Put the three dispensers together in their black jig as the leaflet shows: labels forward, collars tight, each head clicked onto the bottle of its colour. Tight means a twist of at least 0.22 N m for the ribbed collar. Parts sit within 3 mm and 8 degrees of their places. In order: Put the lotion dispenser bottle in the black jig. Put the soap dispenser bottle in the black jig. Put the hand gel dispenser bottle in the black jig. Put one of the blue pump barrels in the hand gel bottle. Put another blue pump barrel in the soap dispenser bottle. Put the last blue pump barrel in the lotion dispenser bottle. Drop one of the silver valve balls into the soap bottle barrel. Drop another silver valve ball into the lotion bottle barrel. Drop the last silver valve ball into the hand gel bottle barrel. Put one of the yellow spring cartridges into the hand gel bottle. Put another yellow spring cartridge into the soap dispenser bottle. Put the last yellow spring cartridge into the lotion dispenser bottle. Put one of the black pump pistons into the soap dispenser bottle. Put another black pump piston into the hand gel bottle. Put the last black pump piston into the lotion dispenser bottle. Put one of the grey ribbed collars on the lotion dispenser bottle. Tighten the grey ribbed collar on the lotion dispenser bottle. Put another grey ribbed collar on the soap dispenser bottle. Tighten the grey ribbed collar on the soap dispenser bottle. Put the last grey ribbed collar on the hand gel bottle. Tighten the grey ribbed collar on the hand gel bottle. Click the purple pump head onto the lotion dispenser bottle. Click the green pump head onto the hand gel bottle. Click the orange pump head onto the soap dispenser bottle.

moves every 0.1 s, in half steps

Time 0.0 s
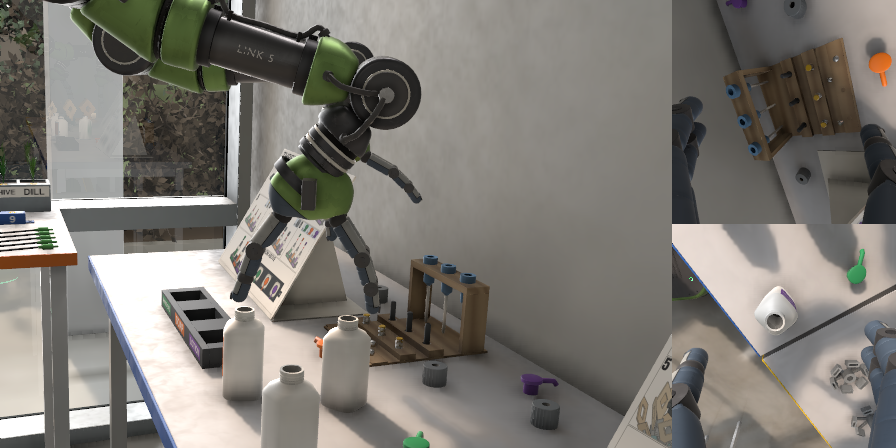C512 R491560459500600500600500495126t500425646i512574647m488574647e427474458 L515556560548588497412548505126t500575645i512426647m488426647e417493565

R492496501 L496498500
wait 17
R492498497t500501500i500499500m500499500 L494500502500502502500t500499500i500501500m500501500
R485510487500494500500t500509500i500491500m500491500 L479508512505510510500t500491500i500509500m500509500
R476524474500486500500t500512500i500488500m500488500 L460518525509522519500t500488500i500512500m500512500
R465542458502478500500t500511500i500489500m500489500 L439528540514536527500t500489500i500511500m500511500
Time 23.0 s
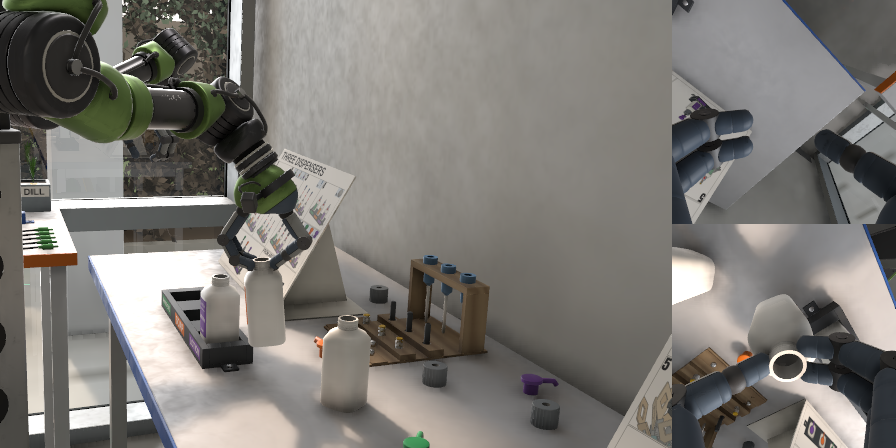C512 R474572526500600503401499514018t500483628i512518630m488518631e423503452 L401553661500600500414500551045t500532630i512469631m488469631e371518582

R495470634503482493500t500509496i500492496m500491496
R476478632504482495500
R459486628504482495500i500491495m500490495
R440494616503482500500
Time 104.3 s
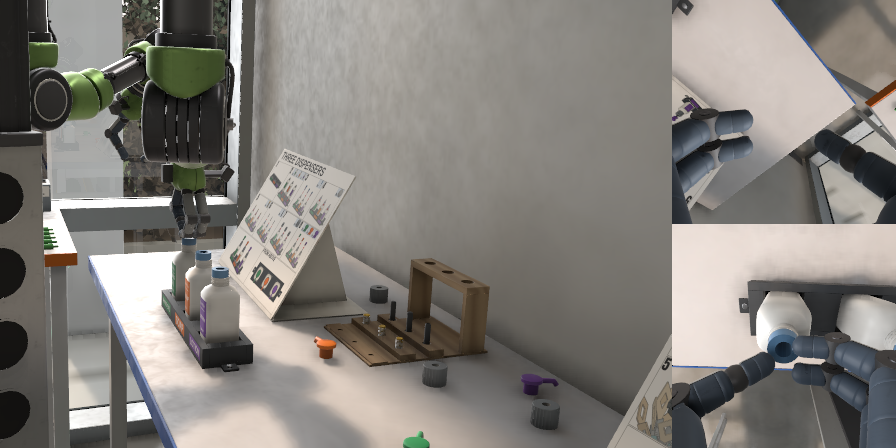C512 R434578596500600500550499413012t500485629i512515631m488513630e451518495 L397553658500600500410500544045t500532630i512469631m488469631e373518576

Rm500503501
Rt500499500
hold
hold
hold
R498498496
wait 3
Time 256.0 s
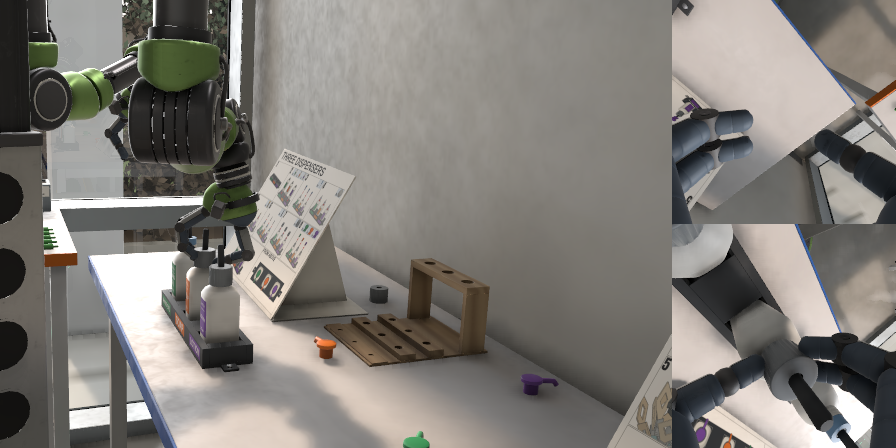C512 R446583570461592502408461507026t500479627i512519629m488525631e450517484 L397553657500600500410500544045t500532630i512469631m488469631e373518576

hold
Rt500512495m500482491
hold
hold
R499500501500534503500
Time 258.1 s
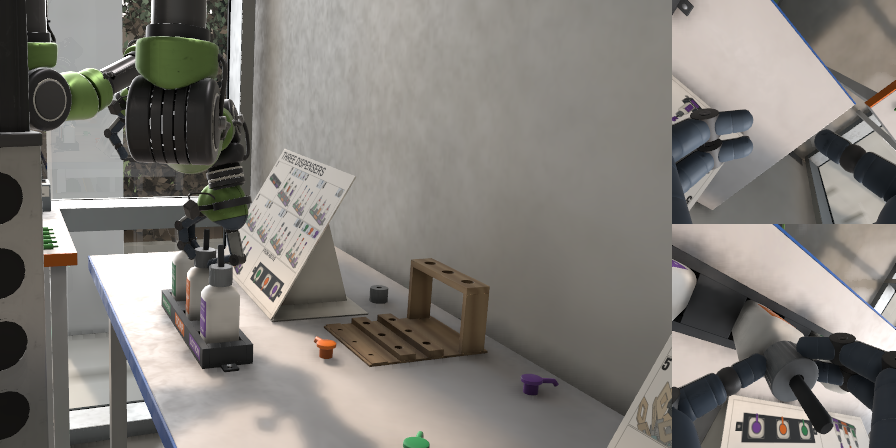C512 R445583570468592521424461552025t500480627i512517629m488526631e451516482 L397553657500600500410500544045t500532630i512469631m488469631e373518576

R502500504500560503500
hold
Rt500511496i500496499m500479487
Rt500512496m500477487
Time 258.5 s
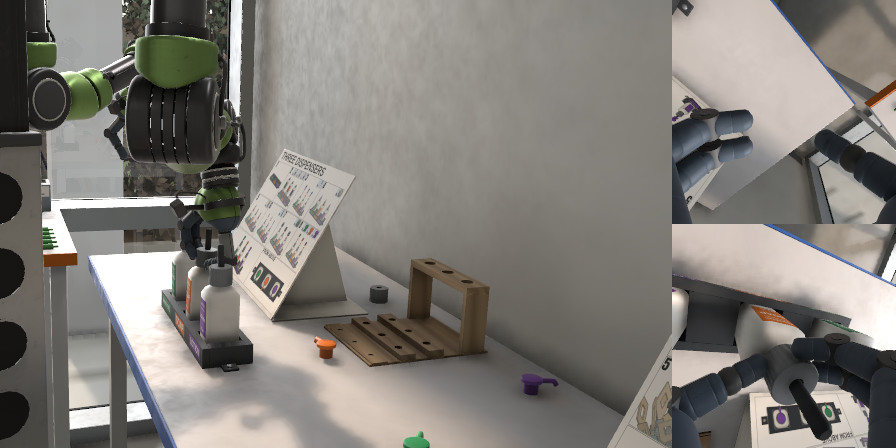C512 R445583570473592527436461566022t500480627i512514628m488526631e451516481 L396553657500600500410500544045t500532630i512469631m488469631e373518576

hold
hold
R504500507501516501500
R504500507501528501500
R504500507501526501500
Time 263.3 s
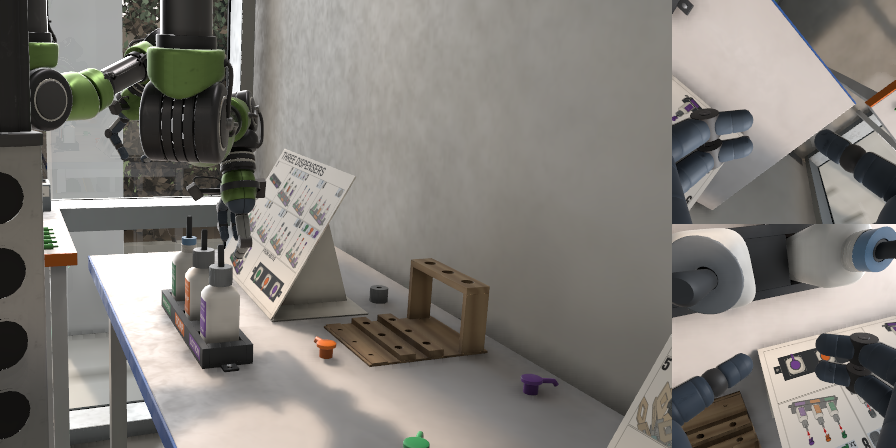C512 R458581586495596528470472591046t500468630i512531631m488531631e451518501 L397553658500600500410500544045t500532630i512469631m488469631e373518576

R530556558485558505500
R523546554486564506500
R519534550488568508500
R513520548488570508500
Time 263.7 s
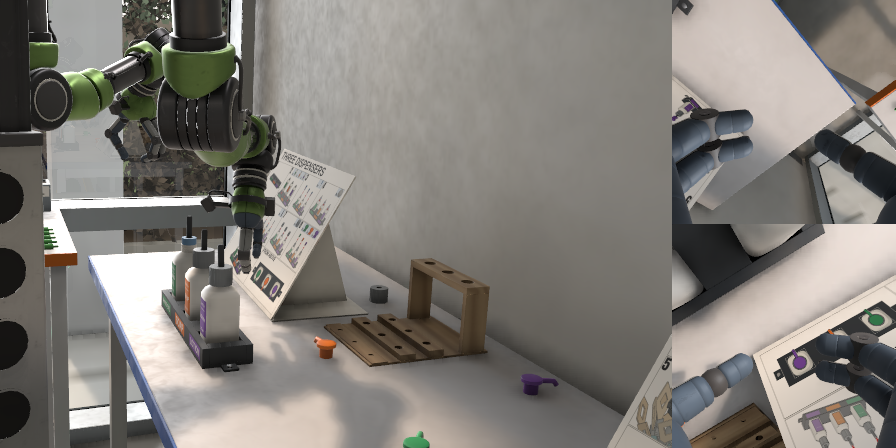C512 R462589595500598521501479598046t500468630i512531631m488531631e453516518 L397553658500600500410500544045t500532630i512469631m488469631e373518576

R507508545486570506500
R504494542486570506500
R503482541489568506500
R501468540490568505500
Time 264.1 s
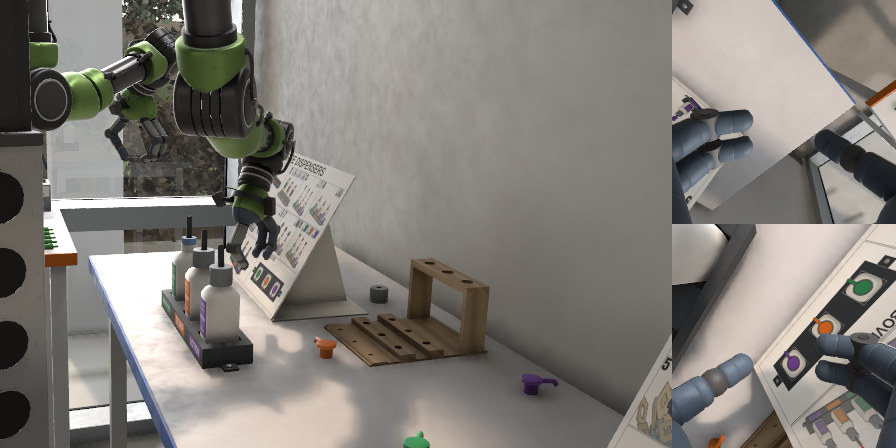C512 R464591603503599512541487590046t500468630i512531631m488531631e456512530 L397553658500600500410500544045t500532630i512469631m488469631e373518576

R504458537492568506500
R508448535492566506500
R512440534495564506500
R518432533496562504500
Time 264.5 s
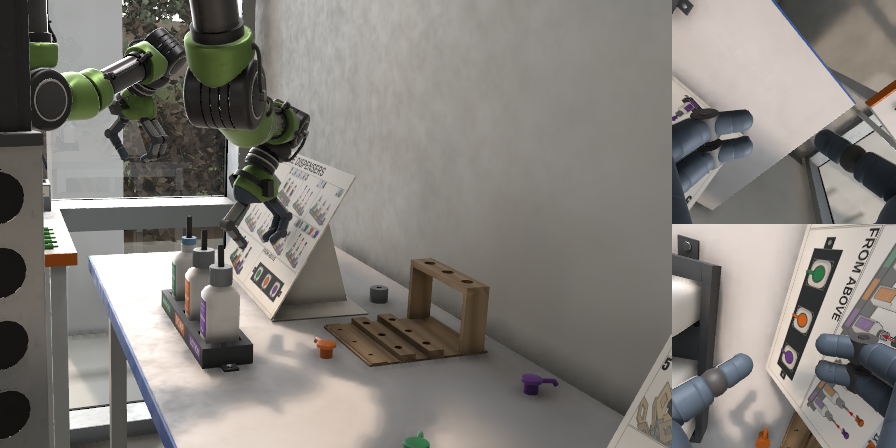C512 R465582610504600505577494564046t500468630i512531631m488531631e458510536 L397553658500600500410500544045t500532630i512469631m488469631e373518576

R524428530496560504500
R528422529496556504500
R532416527499554504500
R536412526500552503500
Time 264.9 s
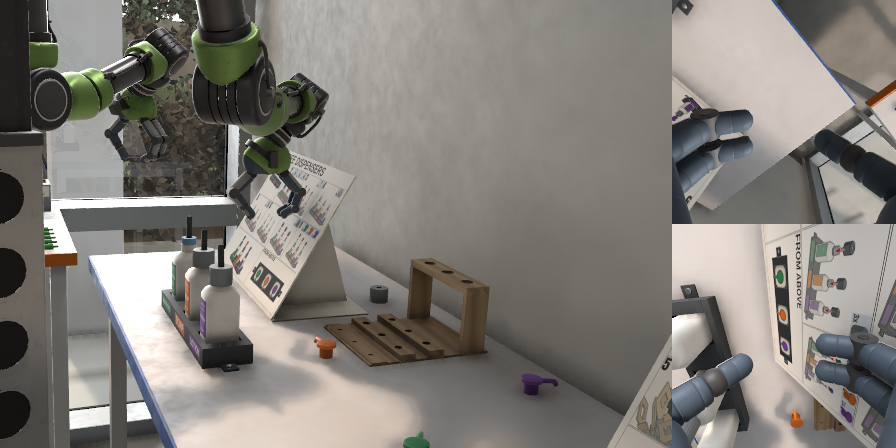C512 R469569616503600502594497535046t500468630i512531631m488531631e461509538 L397553658500600500410500544045t500532630i512469631m488469631e373518576

R540412524499550501500
R543410521499546501500
R545410520499544501500
R547412517500542500500
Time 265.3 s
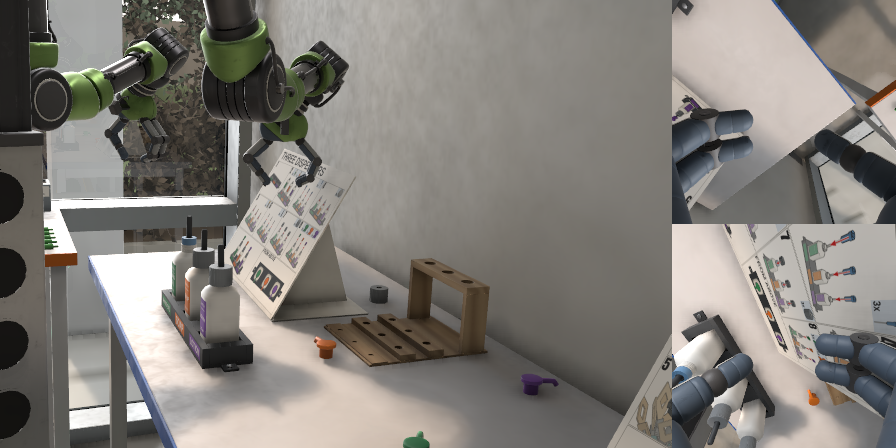C512 R476554620502600500600498507046t500468630i512531631m488531631e465507540 L397553658500600500410500544045t500532630i512469631m488469631e373518576

R550414517500542500500
R553418517500540500500
R554424515500538500500
R554436512500538500500
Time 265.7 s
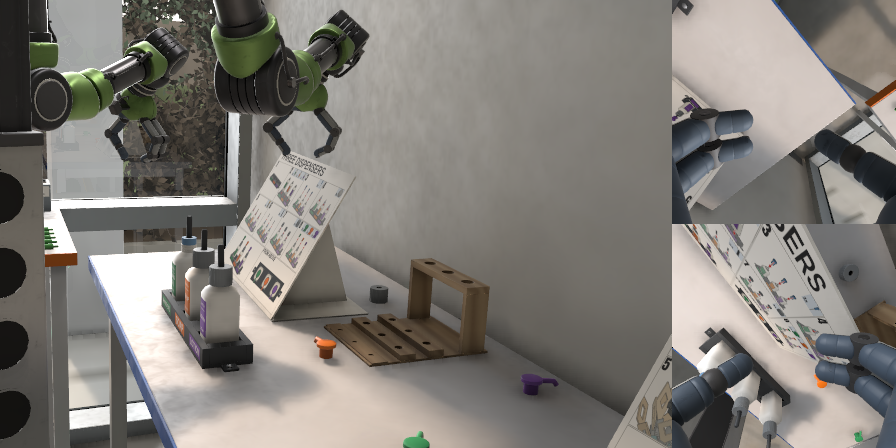C512 R485541623502600500599498483046t500468630i512531631m488531631e469505543 L397553658500600500410500544045t500532630i512469631m488469631e373518576

R557446512500536500500
R558458511500536500500
R558468511500536500500
R557480509500534500500
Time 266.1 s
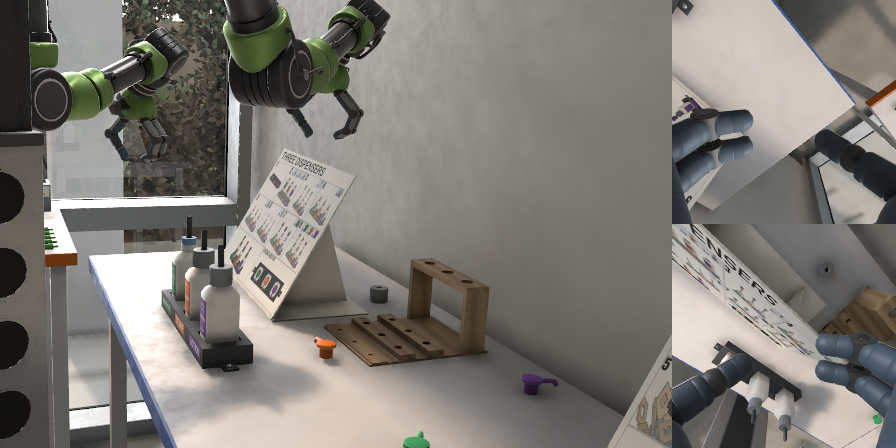C512 R495533626501600499593498462046t500468630i512531631m488531631e474502546 L397553658500600500410500544045t500532630i512469631m488469631e373518576

R557490509500534500500
R555502508501534501500
R554510507501532501500
R550522505500530500500
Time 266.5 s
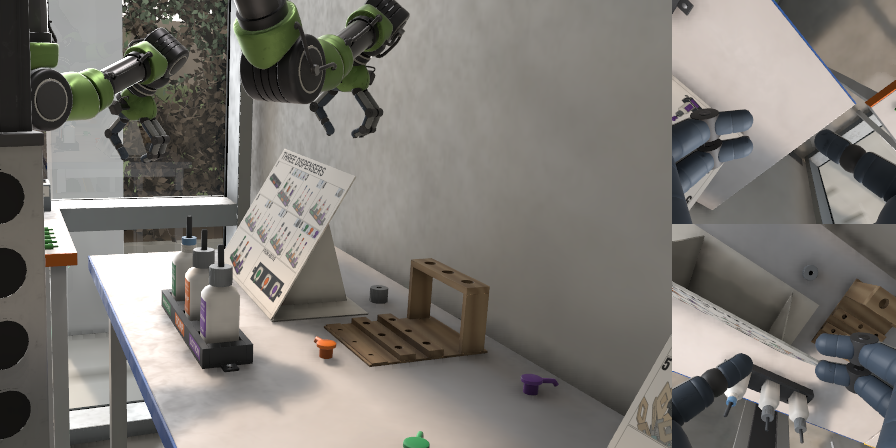C512 R505532628500600499583499444046t500468630i512531631m488531631e478500546 L397553658500600500410500544045t500532630i512469631m488469631e373518576

R547530503501530499500
R542542501501530499500
R540548501501530499500
R535554500500528500500
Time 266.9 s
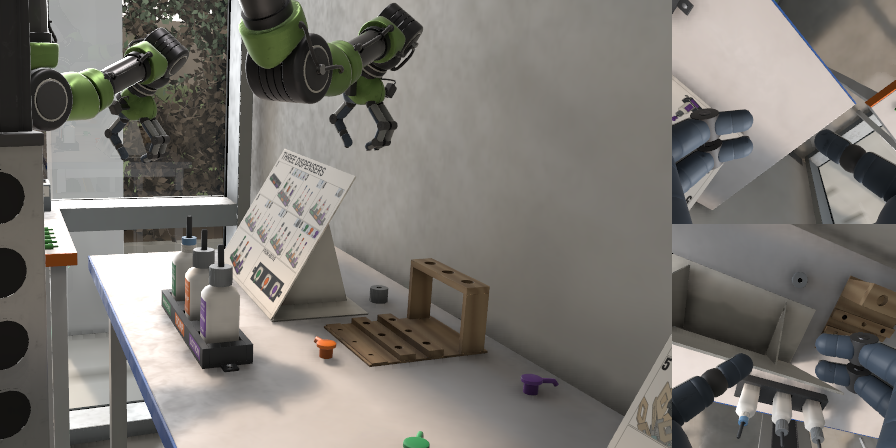C512 R513539629500600499572499431046t500468630i512531631m488531631e480500545 L397553658500600500410500544045t500532630i512469631m488469631e373518576

R534560499499526499500
R530564498501526499500
R527562498501524499500
R517544497501518499500
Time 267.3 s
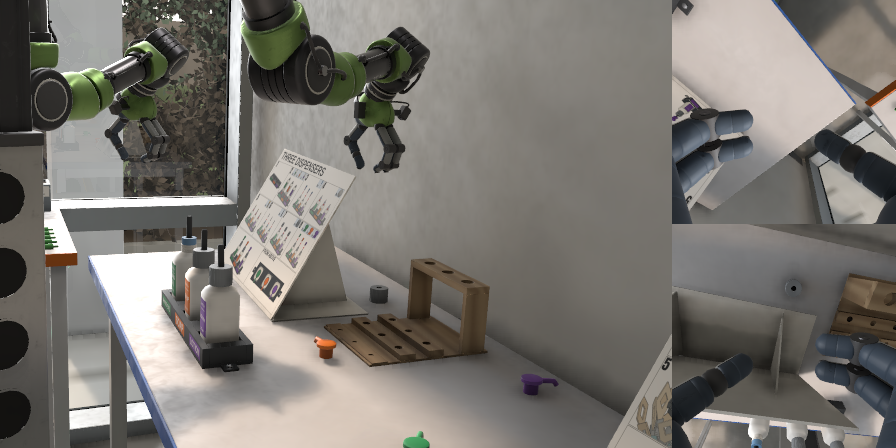C512 R518550629500600498560499420046t500468630i512531631m488531631e481501544 L397553658500600500410500544045t500532630i512469631m488469631e373518576

R508522497
hold
hold
hold
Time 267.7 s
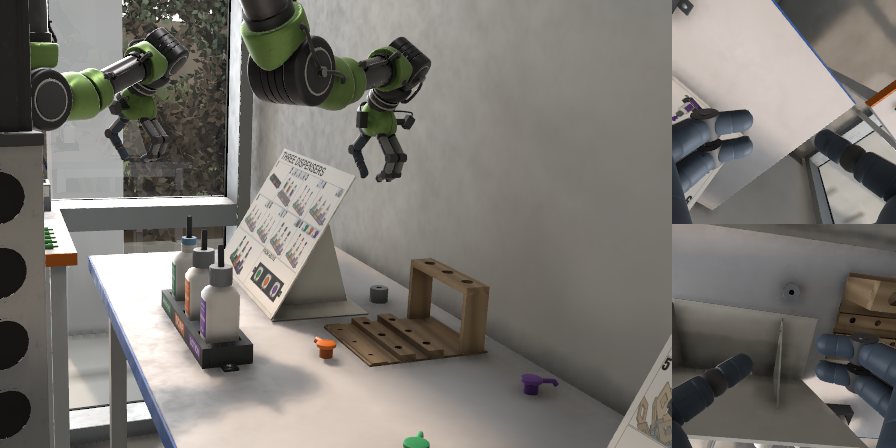C512 R519553629500600498557498418046t500468630i512531631m488531631e481501543 L397553658500600500410500544045t500532630i512469631m488469631e373518576

R507522498503508500500
R514546497504514501500
R518564495506520503500
R520566494507522504500
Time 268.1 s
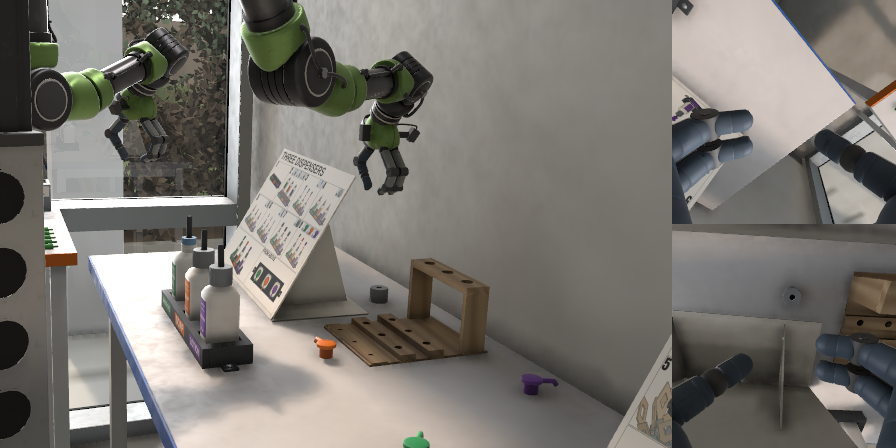C512 R521560629499600500550501413046t500468630i512531631m488531631e481501543 L397553658500600500410500544045t500532630i512469631m488469631e373518576

R517564494510522504500
R514560494512520505500
R511554494514520505500
R511548494516518507500
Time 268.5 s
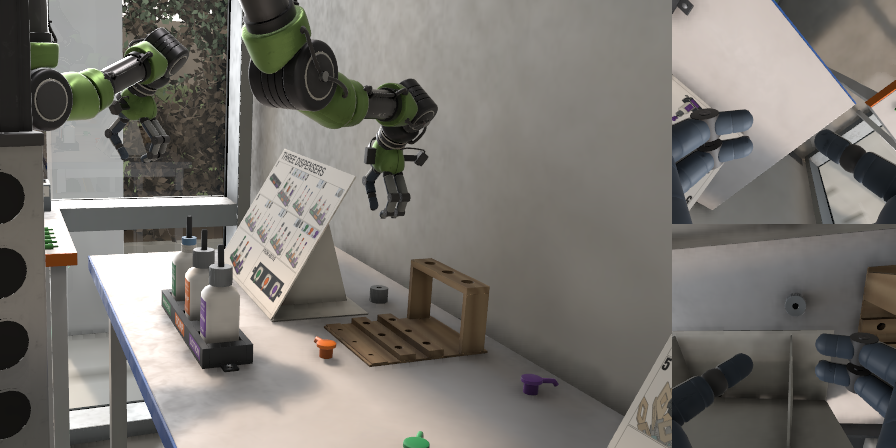C512 R524571629496600507539508408046t500468630i512531631m488531631e481502540 L397553658500600500410500544045t500532630i512469631m488469631e373518576

R508540494519516506500
R505530494519512506500
R503518494513508504500
hold
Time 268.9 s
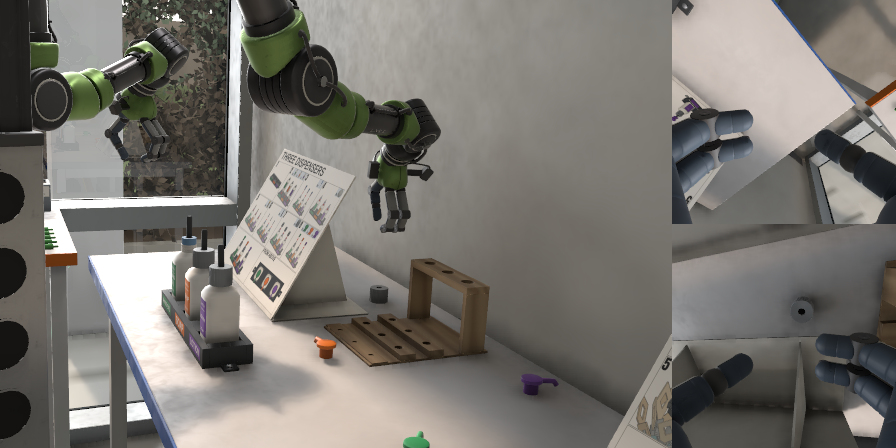C512 R525576628494598516532518407046t500468630i512531631m488531631e481504537 L397553657500600500410500544045t500532630i512469631m488469631e373518576

hold
R499500499
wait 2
R499502499 L499502499
R499512499e503512503 L500512497e501514501
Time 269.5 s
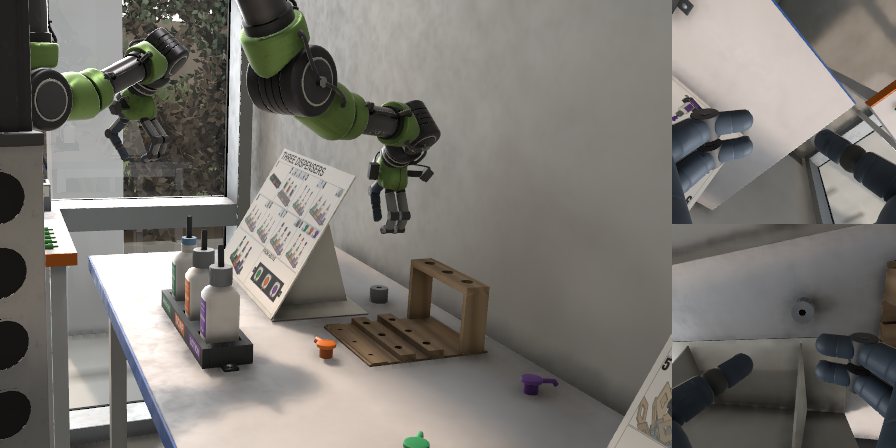C512 R525576628494598517532518407046t500468630i512531631m488531631e481504537 L397553658500600500410500544045t500532630i512469631m488469631e373518576

R499528499e503528503 L498528496e501530501
R499544499e503544503 L498546496e501546501
R500558497e504548504 L499560499e500552500
R500560497e504550504 L499562499e500554500
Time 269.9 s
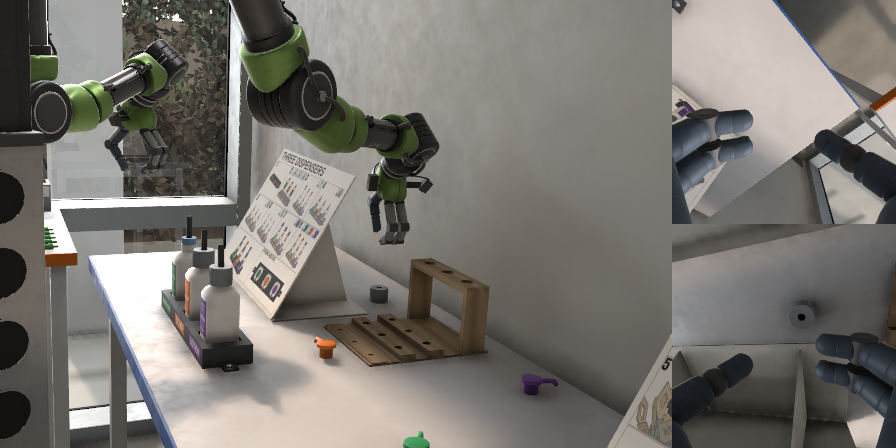C512 R525583628494598517532518407046t500468630i512531631m488531631e481510537 L397560657500600499410500544045t500532630i512469631m488469631e372524576

R500560497e504550504 L499560499e501554501
R499554499e503552503 L499554499e501554501
R499552499e503552503 L499552499e501554501
R499550499e501552501 L499552499e500554503
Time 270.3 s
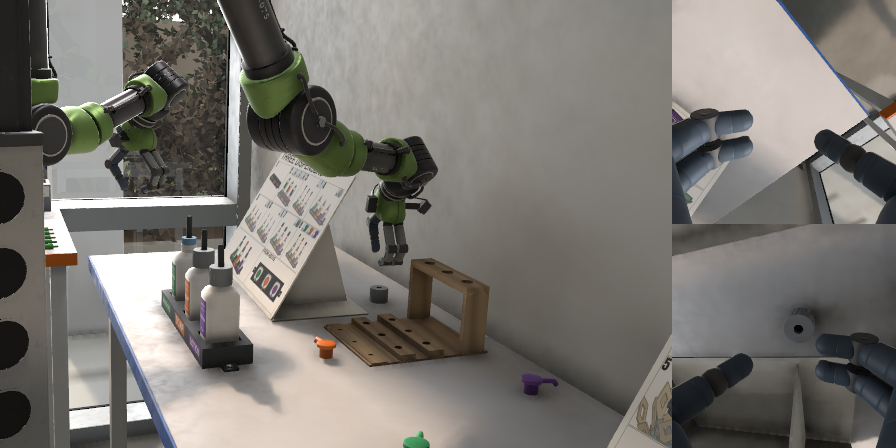C512 R525593628494598517532518407046t500468630i512531631m488531631e482519537 L397570657500600500410500544045t500532630i512469631m488469631e372533576

R499550499e501552501 L500550497e502554504
R500552497e501552501 L500552497e500554503
R500548497e501552501 L501548499e502554504
R500538497e499554499 L499538499e503552506
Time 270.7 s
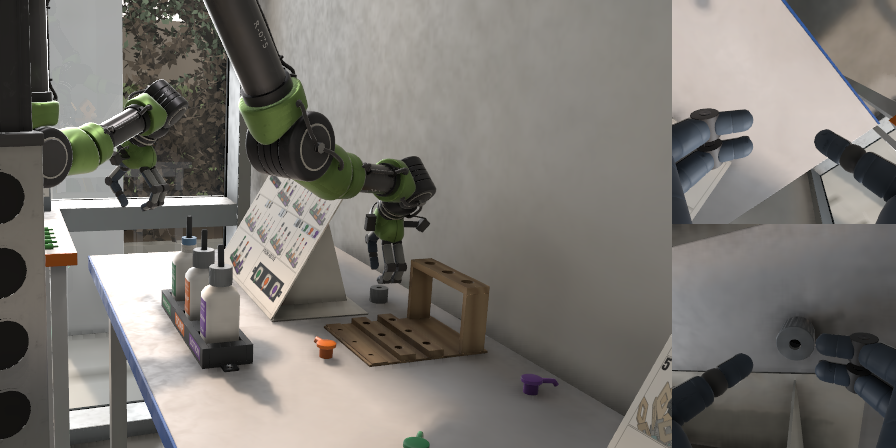C512 R525601628494598517532518407046t500468630i512531631m488531631e482528537 L397578657500600500410500544045t500532630i512469631m488469631e372542576

R499520499
L499508499
hold
hold
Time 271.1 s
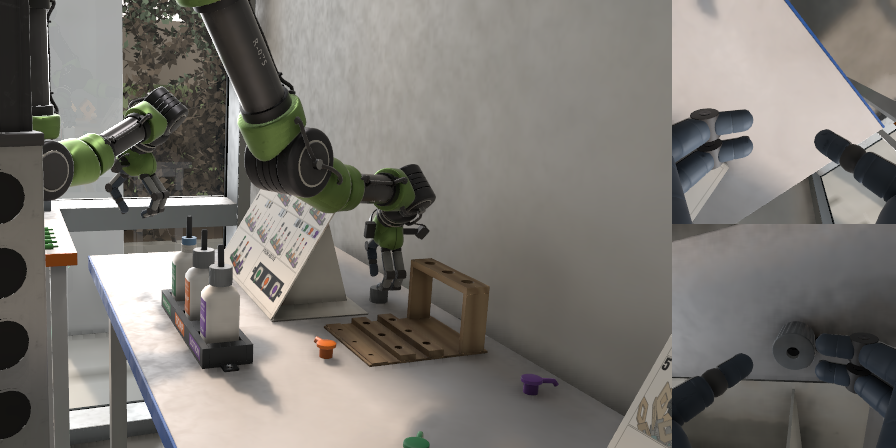C512 R525605628494598517532518407046t500468630i512531631m488531631e481533537 L397582658500600500410500544045t500532630i512469631m488469631e373547576

hold
hold
R500506494503500500500
R498514490
R498522490
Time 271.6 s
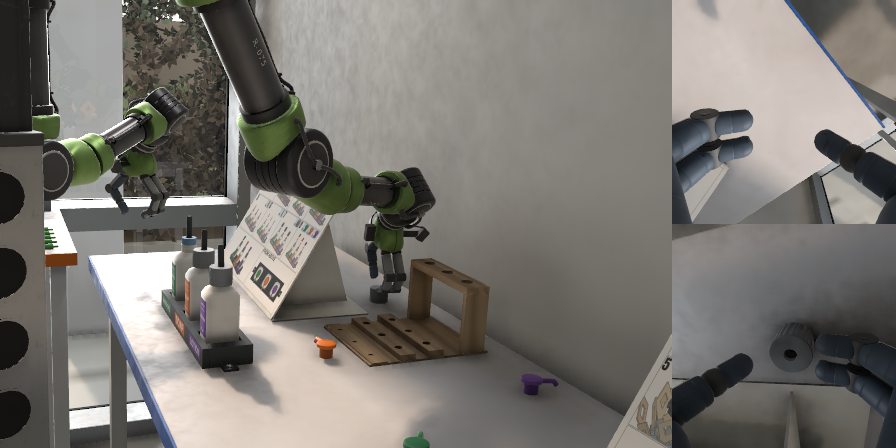C512 R525606628494598518532519407046t500468630i512531631m488531631e481533536 L397582658500600500410500544045t500532630i512469631m488469631e373547576

R498526493
R498526496
R499522499t500504500i500496500m500496500
R499516499t500505500i500495500m500495500
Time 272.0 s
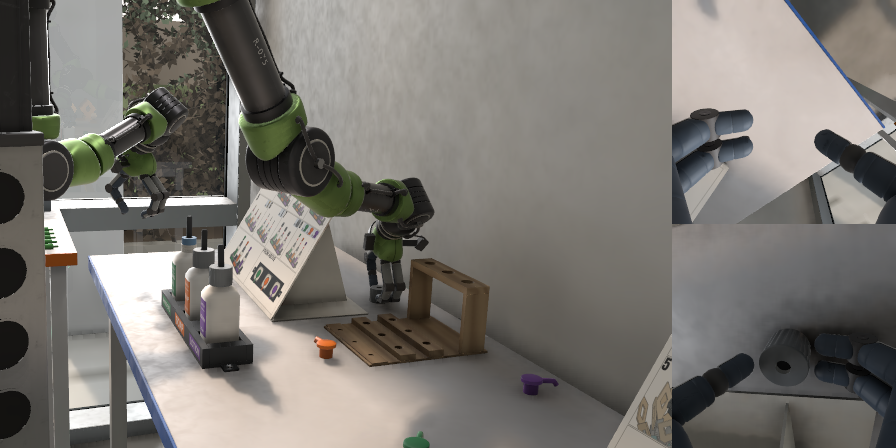C512 R525611627494598518532519407043t500470630i512530631m488529631e482533537 L397582658500600500410500544045t500532630i512469631m488469631e373547576

Rt500505500i500495500m500495500
Rt500505500i500495500m500495500
R499500499t500505500i500495500m500495500
Rt500505500i500495500m500495500
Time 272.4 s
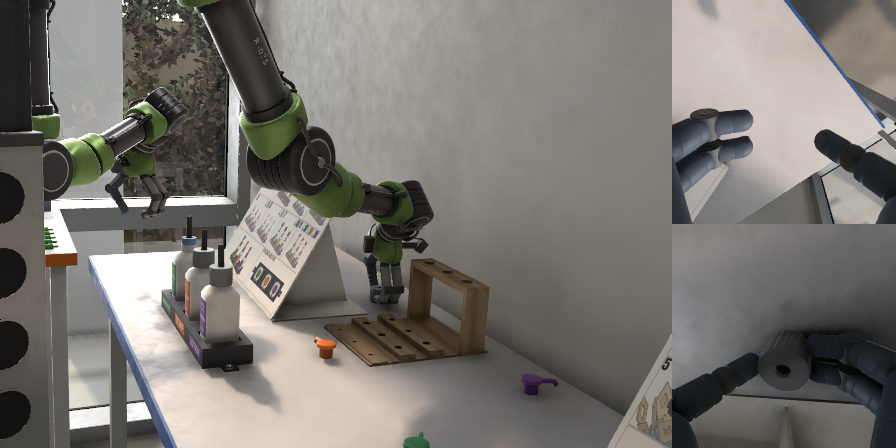C512 R525611627494598518532519407032t500475630i512524631m488524631e482533537 L397582657500600500410500544045t500532630i512469631m488469631e373547576

Rt500500499i500495500m500500499
Rt500504498i500498499m500497499
Rt500508496i500495498m500494498
Ri500495497
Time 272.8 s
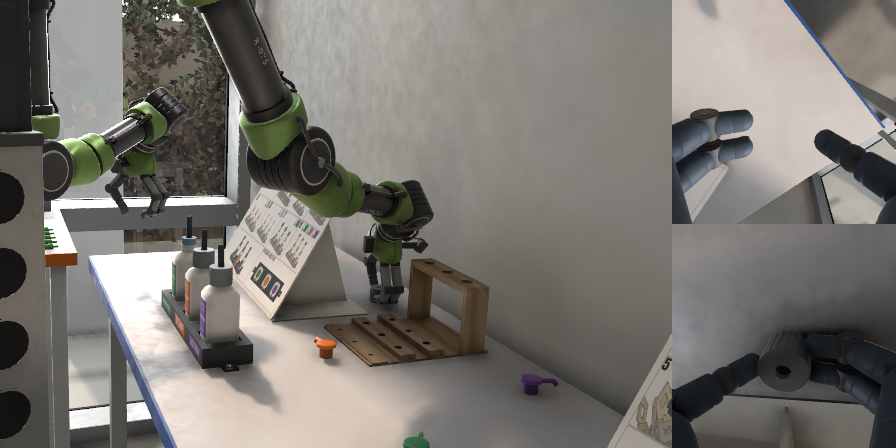C512 R525611627494598518532519407030t500477629i512523631m488523630e482533537 L397582657500600500410500544045t500532630i512469631m488469631e373547576

hold
R500494497t500508497i500493497m500493497
R500482497m500492497
R500478497t500508497i500492497
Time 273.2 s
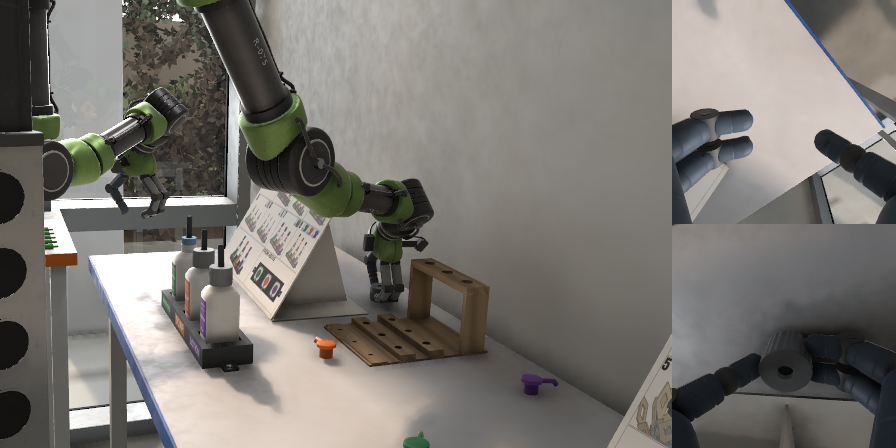C512 R525610627494598518532519407029t500477628i512523631m488524631e482533537 L397582658500600500410500544045t500532630i512469631m488469631e373547576

R499482499t500506498i500494497m500493497
hold
R499496499
hold
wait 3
